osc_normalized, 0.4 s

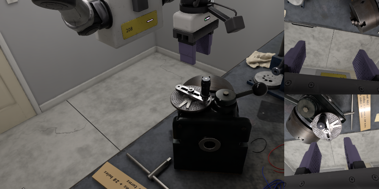R 587 -232 436, 0 0 -100, 4 -100 0, 47. L 509 97 523, 0 0 -100, 0 -100 0, 94. Camera 898 -623 702, -65 46 -60, 65 75 -12

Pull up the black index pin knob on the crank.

[0.037, 0.086, -0.141, -0.005, 0.007, 0.008, 0.00, 0.000, 0.000, 0.000, 0.000, 0.000, 0.000, -1.00]
